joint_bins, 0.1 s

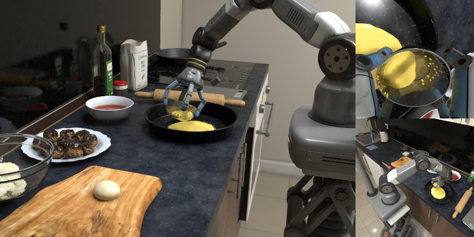R joints 31 54 79 37 58 -76, 464 -130 87, 20 47 -86, 89 29 36, 87, tips 0 -51 123, 48 0 123, 0 49 123, -50 0 123. Torso joints 337. Camera 142 1112 510, 24 -91 -34, -96 -27 2

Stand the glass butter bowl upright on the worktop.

121 124 130 111 122 145 145 128 128 128 128 128 128 128 128 128 128 128 128 128
